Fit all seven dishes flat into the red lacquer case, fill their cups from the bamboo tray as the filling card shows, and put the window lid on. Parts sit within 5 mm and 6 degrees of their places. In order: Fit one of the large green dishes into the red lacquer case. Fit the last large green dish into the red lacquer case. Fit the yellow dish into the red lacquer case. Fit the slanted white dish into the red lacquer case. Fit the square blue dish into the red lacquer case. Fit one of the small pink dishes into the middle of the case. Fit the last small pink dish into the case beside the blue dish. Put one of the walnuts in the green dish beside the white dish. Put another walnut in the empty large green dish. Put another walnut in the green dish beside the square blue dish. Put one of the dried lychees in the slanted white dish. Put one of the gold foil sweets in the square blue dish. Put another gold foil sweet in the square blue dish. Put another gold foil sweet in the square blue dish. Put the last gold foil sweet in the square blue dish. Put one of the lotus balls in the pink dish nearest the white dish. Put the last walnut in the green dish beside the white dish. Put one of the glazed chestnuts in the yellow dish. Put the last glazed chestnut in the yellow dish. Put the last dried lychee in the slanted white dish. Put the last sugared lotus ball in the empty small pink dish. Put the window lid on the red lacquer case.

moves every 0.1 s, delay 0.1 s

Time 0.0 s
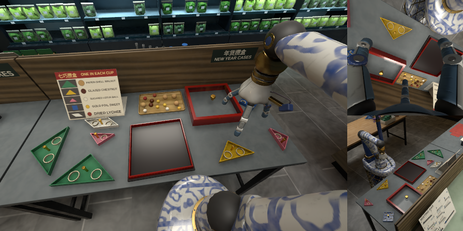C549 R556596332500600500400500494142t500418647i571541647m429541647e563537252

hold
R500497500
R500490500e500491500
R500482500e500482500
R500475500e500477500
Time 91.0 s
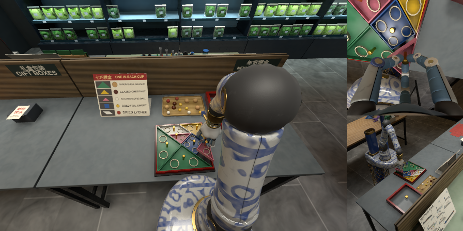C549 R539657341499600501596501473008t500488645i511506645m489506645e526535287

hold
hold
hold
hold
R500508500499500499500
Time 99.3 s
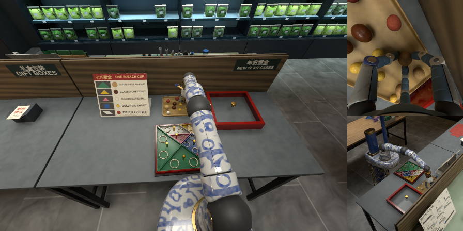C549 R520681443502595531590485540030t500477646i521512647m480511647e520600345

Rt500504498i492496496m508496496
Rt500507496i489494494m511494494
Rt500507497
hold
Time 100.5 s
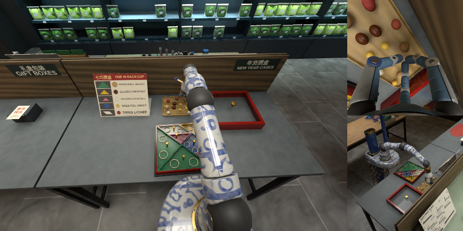C549 R518664435501595531590485542008t500485644i510505642m491505642e518580338

hold
Rm496502502
Ri501501501
R500499499
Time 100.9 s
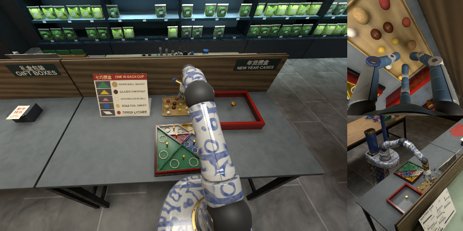C549 R517663432501595531589485543025t500479647i518510646m482510647e517576335

hold
hold
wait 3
R502501504500499500500t500498500i502501500m498501500
R503503509500497500500
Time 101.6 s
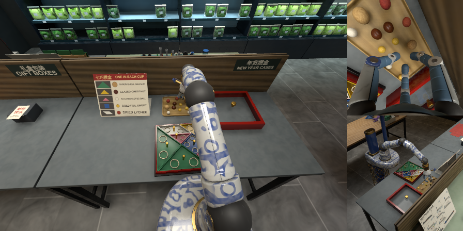C549 R517663432501595531589485543025t500479647i518510647m482510647e517577336

R505506516500495500500
R506507520500494500500
R507507518501494500500
R505505513501496500500
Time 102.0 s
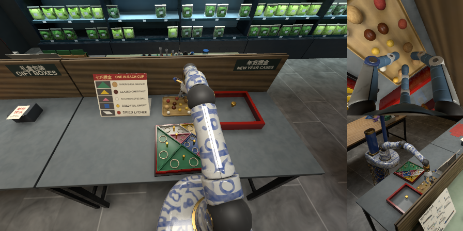C549 R519665438499595530586485549029t500477647i520511647m480511647e521587341

R502502507501498500500
hold
hold
hold
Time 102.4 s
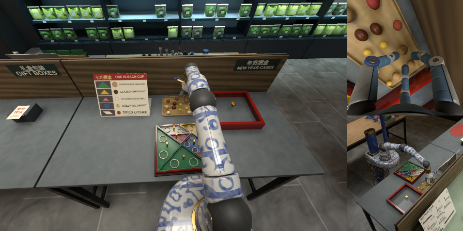C549 R520666441499595531584484551029t500477647i520511647m480511647e522589342

hold
R500509502t500498500i502501500m498501500
R501518505t500496500i504502500m496502500
R501527506t500496500
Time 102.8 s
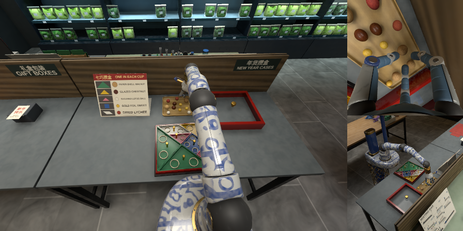C549 R520668442499595531584484551031t500476647i521512647m480512647e522593343

R501529505
R500527503
R500520501500499500500
R500511500
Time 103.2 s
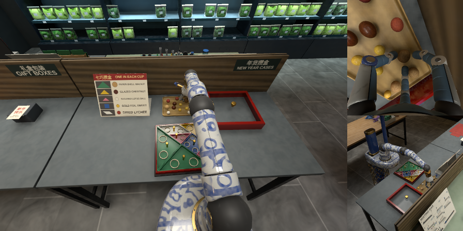C549 R520679443499595531584485551038t500473647i524513647m477513647e523601345

R500503500500500500500
hold
hold
hold
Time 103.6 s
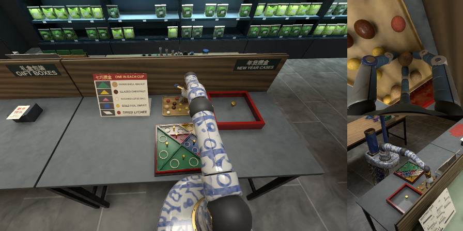C549 R520681443499595531584485552038t500473647i524513647m477513647e523602345

Rt500505500i495498500m505497500
hold
Rt500505500i495497500
Rt500503499i496497498m504498498
Rt500506497i492495496m509495496
